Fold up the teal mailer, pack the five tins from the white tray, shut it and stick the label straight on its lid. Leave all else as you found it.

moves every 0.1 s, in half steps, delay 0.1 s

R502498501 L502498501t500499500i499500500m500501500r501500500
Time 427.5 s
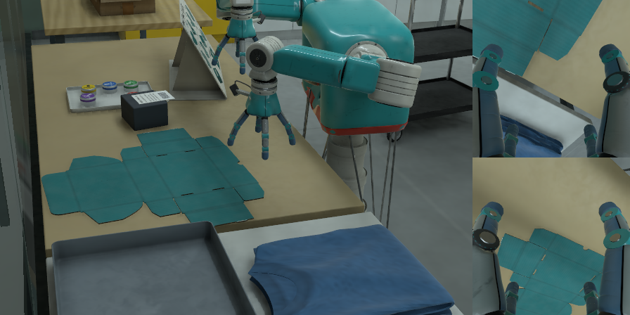C527 R505651694500600500508500400126t500427623i572500623m500572623r428500623e498625761 L518668602501600500493500600126t500573623i573500623m500427623r427500623e583618571

L493500497500488500500t500491500i491500500m500509500r509500500e489518495
L480508492500468500500t500488500i488500500m500512500r512500500e473542491
L469512487499456497500t500489500i489500500m500511500r511500500
L466514484499450497500t500492500i489500500m500511500r511500500
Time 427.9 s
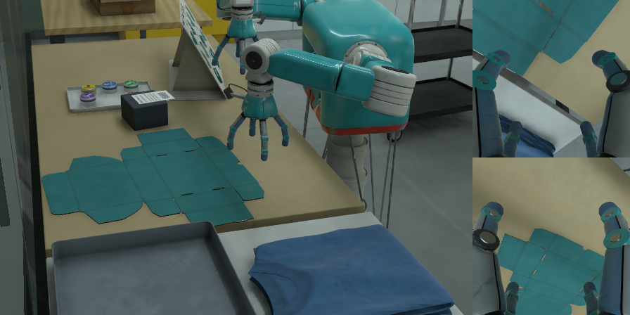C527 R505651695500600500508500400126t500427623i572500623m500572623r428500623e498625761 L515669600501600500478500598112t500563623i563500624m500437624r437500624e580622570

L456518482498436499500t500494500i489500500m500511500r511500500
L449524477496422498500t500495500i489500500m500511500r511500500
L443526477497418497500t500495500i489500500m500511500r511500500
L443526477499416497500t500494500i489500500m500511500r511500500e446532510
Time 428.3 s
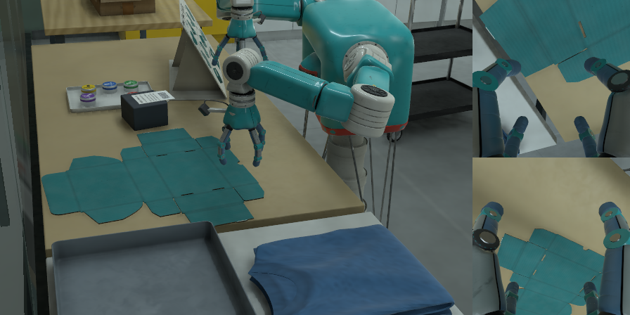C527 R505651695500600500508500400126t500427623i572500623m500572623r428500623e498625761 L505674596504600500434503575092t500555624i550500623m500450623r450500623e570633569

L444526477498416499500t500492500i489500500m500511500r511500500e454518512
L445524475496416498500t500491500i490500500m500510500r510500500e453508513
L443524475496416498500t500491500i495500500m500505500r505500500
L443526475497416497500t500491500i496500500m500504500r504500500
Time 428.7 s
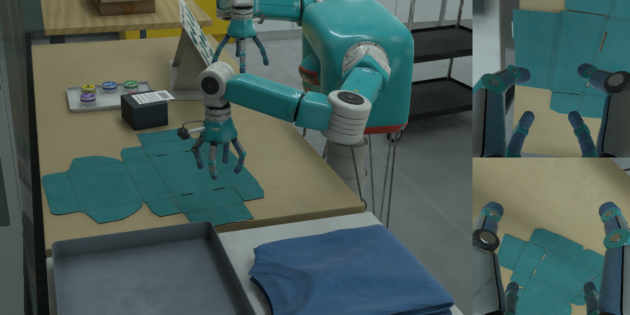C527 R505651695500600500508500400126t500427623i572500623m500572623r428500623e498625761 L492681590506600501402505521070t500545624i538500624m500462624r462500624e559638572

L443524475497416497500t500498499i495500499m500505499r505500499
L451522478496424498500t500490497i482500495m500518495r518500495
L472512489497456501500t500497499i496500499m500504499r504500499
L493500497499486502500t500489498i490500497m500510497r510500497
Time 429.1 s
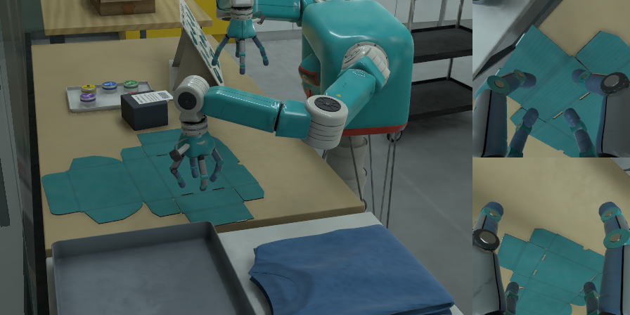C527 R505651695500600500508500400126t500427623i572500623m500572623r428500623e498626761 L481686585507600503407508465051t500536622i528500621m500472621r472500621e549643576

Lt500501501i509500502m500491502r491500502
hold
hold
hold
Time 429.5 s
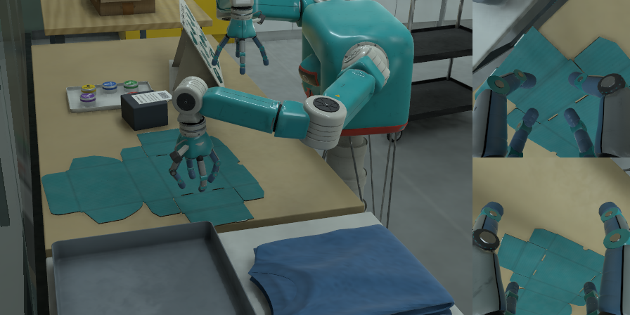C527 R505651695500600500508500400126t500427623i572500623m500572623r428500623e498626761 L480686585506600503407507463055t500535623i533500623m500467623r467500623e548643577

L503494499
hold
L502494501
hold
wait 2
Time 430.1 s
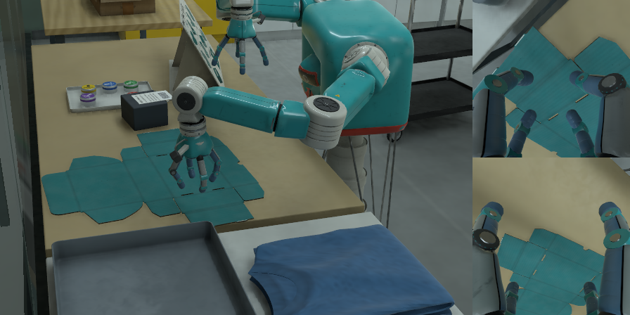C527 R505651695500600500508500400126t500427623i572500623m500572623r428500623e498626761 L480686585506600503407507463058t500536623i535500623m500465623r465500623e548643576

L499536497
L497574497
L499580497
L499560497
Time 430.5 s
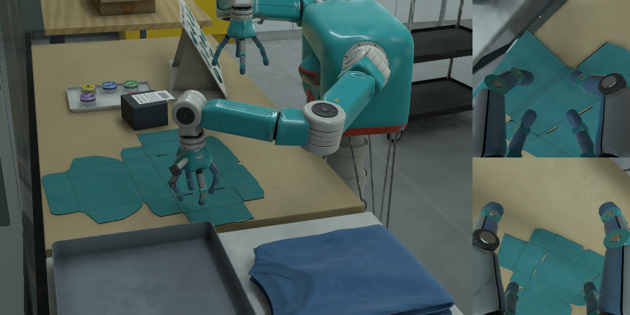C527 R505651694500600500508500400126t500427623i572500623m500572623r428500623e498626761 L480697585507600503407507463058t500536623i535500623m500465623r465500623e548646577

L500544500
L502532501
L503516499
hold
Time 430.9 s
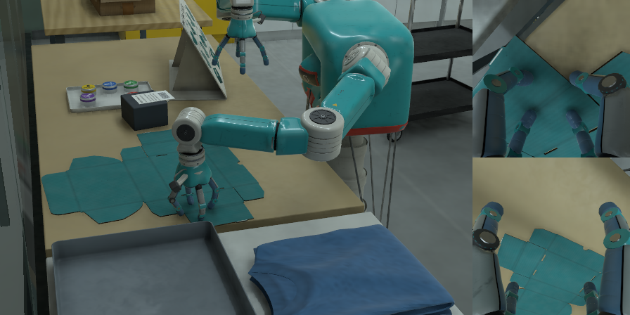C527 R505651695500600500508500400126t500427623i572500623m500572623r428500623e498626761 L480704585506600502407506463058t500536623i536500622m500465623r465500622e548651577

L503512499
hold
L504512500i500500501r499500501
L516512504502500496500
L530512512503502493500i500500502r499500502
R501496498 L547512522i501500502
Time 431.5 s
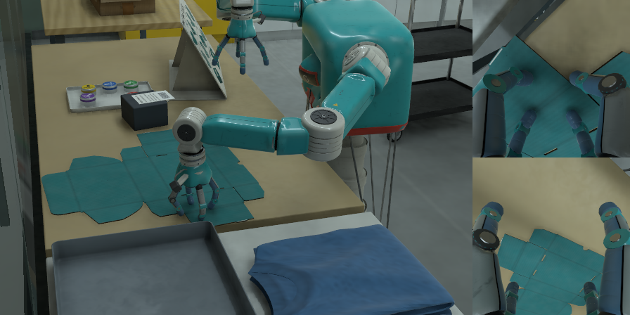C527 R505651695500600500508500400126t500427623i572500623m500572623r428500623e498626761 L480704585506600503407506463058t500536623i535500622m500465623r465500622e549651577

L558512528500504496500
L564512533
L565512537502506496500t500499500r496500502
L564512535
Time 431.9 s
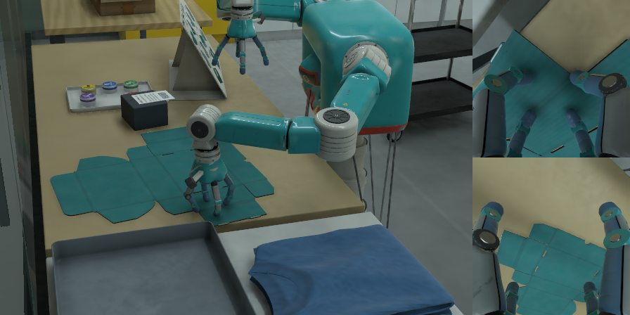C527 R505651695500600500508500400126t500427623i572500623m500572623r428500623e498626761 L490704590508600502407508465059t500537623i536500623m500465623r467500623e556649573

L565514535502506496500t500497500r496500502
L566512534502506496500r496500502
L564512533502506496500t500497500r495500502
L565514535502506496500t500496500
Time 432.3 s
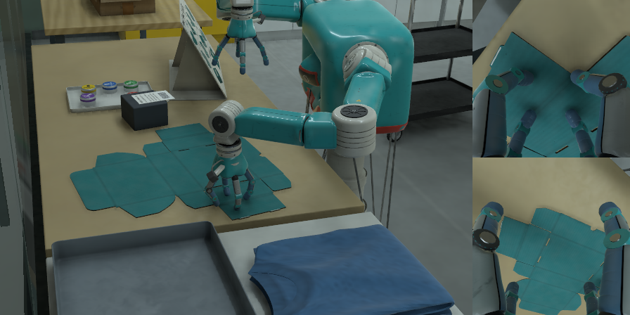C527 R505651695500600500508500400126t500427623i572500623m500572623r428500623e498626761 L503704598508600502405508468060t500538623i535500623m500465623r466500623e566644570

L567514536502506496500i502500501r495500501
L566514534500506496500t500495500
L564512533500506496500i503500501
L564512533502506496500
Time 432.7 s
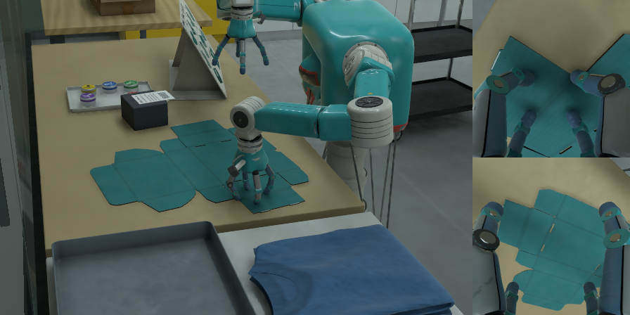C527 R505651695500600500508500400126t500427623i572500623m500572623r428500623e498626761 L515704605508600502404508472059t500537624i534500623m500465623r464500623e573639569

L563512530502506496500t500495499i504500500
L546514521i504500501
Lt500494499i504500501
L510512502r498500501
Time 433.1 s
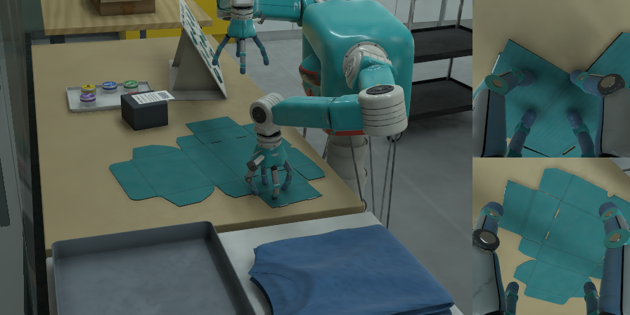C527 R505651695500600500508500400126t500427623i572500623m500572623r428500623e498626761 L525704611507600502404508475059t500537624i535500623m500465623r463500623e578632568

hold
R498502499500498500500t500504500i496500500m500496500r504500500 Lt500494498i505500501r499500501
R472530504502490494500t500512500i488500500m500488500r512500500e495494517 Lt500493498
R447560509504480491500e492488531
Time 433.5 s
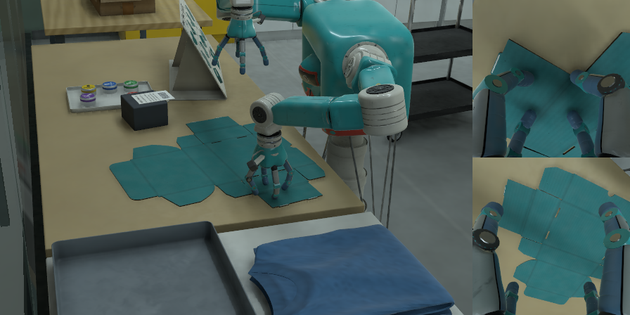C527 R505651695500600500509500400126t500428623i571500623m500571623r429500623e498626761 L525704611507600502404508475059t500537624i535500623m500465623r463500623e578632568

R434572514503474488500t500510499i490500499m500490499r510500499e492490531 Li505500502r500500502
R434576514503474488500t500506499i490500499m500490499r510500499e494500519
R433574511503474488500t500505500i489500500m500489500r511500500e497516503 Lt500495499i498500500m500504499r504500500
R433576511503474488500t500505500i488500500m500488500r512500500e499536493 Lt500492498i492500498m500510498r509500498
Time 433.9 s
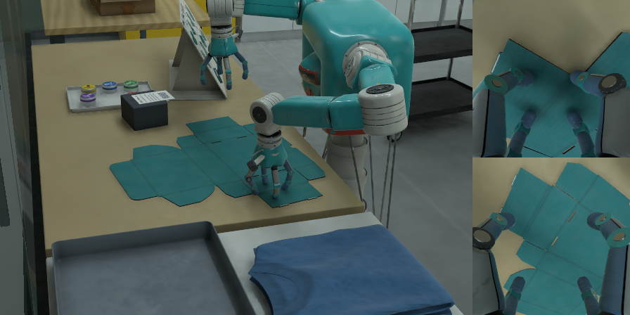C527 R492666697508600504525501403102t500442623i557500623m500557623r443500623e496624766 L525704611507600503404508475059t500537623i535500623m500465623r463500623e578632568

R433576511503474488500t500506500i487500500m500487500r512500500e501544481 Li490500498m500510498r510500498
R439570512503476488500t500508500i488500500m500488500r512500500
R465544507502484494500t500508500i489500500m500489500r511500500 Lt500495500i497500500m500501500r504500500
R488512502t500509500i495500500m500495500r505500500 Lt500498501i503500501m500497501r499500501
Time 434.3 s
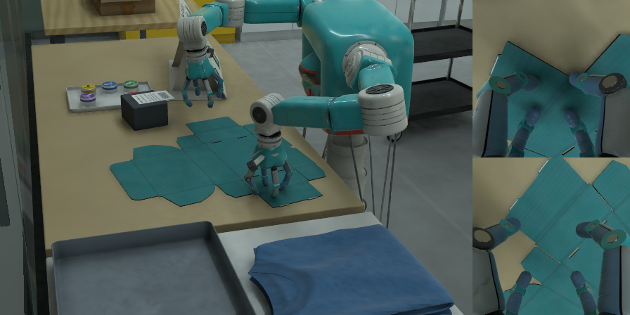C527 R478683700517598508543500410080t500449623i543500623m500543623r457500623e497633763 L525704611507600502404507475048t500535622i527500621m500474621r470500621e578632568

Rt500508500i496500500m500496500r504500500 Lt500499501i505500501m500495501r496500501
R501496498500500500500t500504500 Li506500501m500495501r495500501
Rt500505500i488500498m500488498r512500498 Lt500500501m500496500
Rt500503500i499500500m500499500r501500500 Li505500502m500496501r495500502
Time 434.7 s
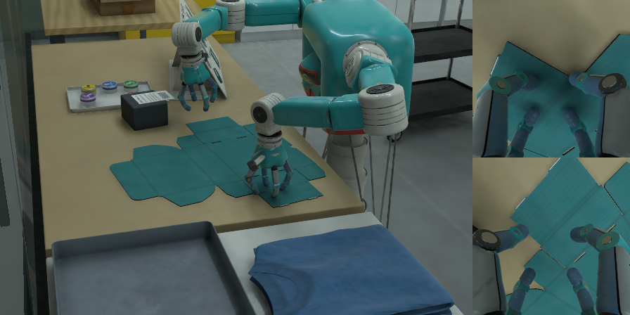C527 R477685700517598509545500411065t500459623i537500623m500537623r463500623e497634762 L525704611506600502403507475052t500536622i529500621m500470622r470500622e578632568

Rt500505500
Lr495500501
R503494499 Li505500501
Lm500499500
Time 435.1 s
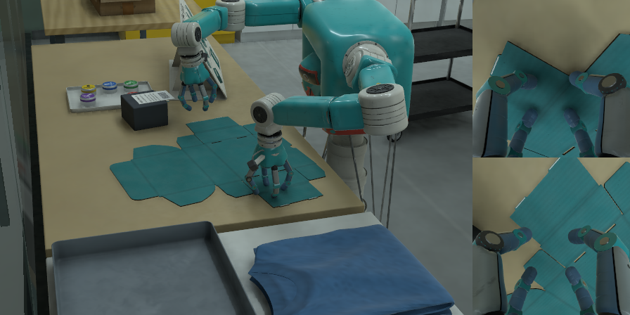C527 R477685700517598509545500411058t500463623i535500623m500535623r465500623e497634762 L525704611507600502403507475056t500536623i530500622m500467623r469500622e578632568

R501494498 Lt500501500r495500501
hold
hold
Lt500500501i503500501r497500501
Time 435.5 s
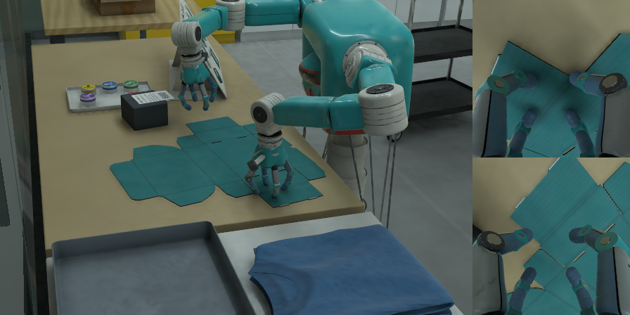C527 R477684700517598509545500411058t500464623i535500623m500535623r464500623e497634762 L525704611507600502403507475057t500536622i531500622m500466623r468500622e578632568

R501518498 Lt500498501i500500501m500503500r499500501
R500556500 Lt500497500m500504499r500500501
R498576499
R498568499 Lt500498501i501500501m500501500r499500501
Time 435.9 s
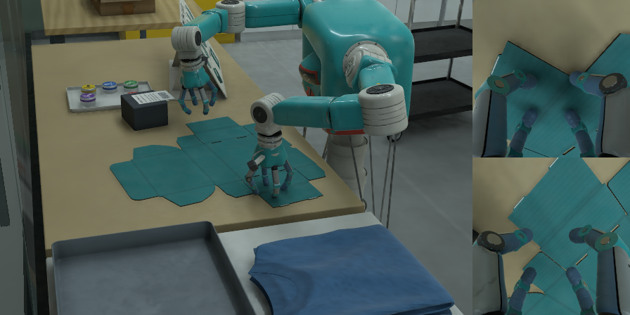C527 R477690700517598509545500411058t500464623i535500623m500535623r464500623e497637762 L526704611507600502403507475055t500536622i531500622m500468623r468500622e578632568

R500552500 Lt500499501i502500501m500499501r498500501
R500540500 Li503500501m500498501r497500501
R501526498 Lm500498500
Lm500498500r496500501
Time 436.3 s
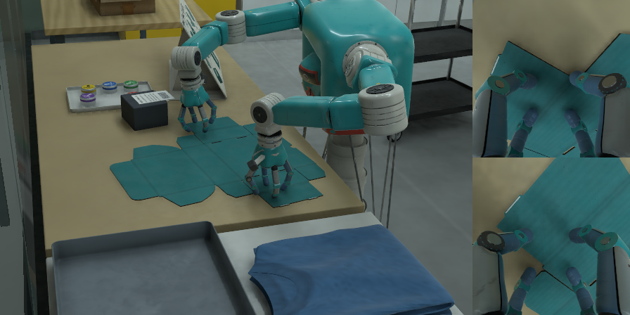C527 R476703700517598509545500411058t500464623i535500623m500535623r464500623e498644761 L525704611507600502403507475055t500536623i531500622m500468623r468500622e578632568

R502502501500498500500 Lt500500501i504500501
R502502501
Lm500499500
R507502503r498500501
